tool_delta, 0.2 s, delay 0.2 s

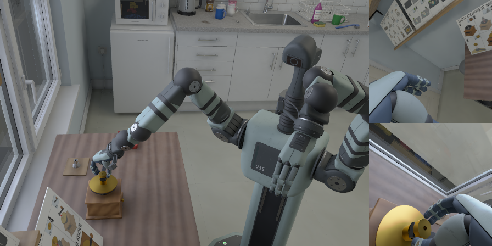R -248 853 949, 0 100 1, -93 0 37, 33, tips 12 17 104, 19 62 105, 5 62 106, -8 33 55. L 263 518 592, 0 100 0, 57 0 82, 81, tips 13 10 103, 18 -89 104, 3 -89 105, -11 -90 102. Base. Camera 1023, 4 54 84, 100 -7 0

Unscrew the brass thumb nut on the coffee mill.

R501499500501500544488t500502500i500491501m500492500r500500500 L499499500500500500500 B500500500
